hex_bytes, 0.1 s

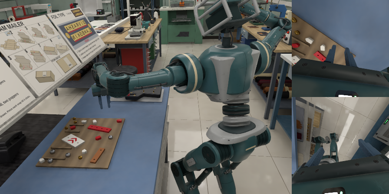R 510 324 1477, 0 100 0, 90 0 44, 110. L -244 569 1118, 0 100 -1, 95 1 31, 29. Base. Camera 646, -2 43 90, 100 5 0

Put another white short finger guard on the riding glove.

8008008008008008000006D07518047FE7FC797BCE800800800
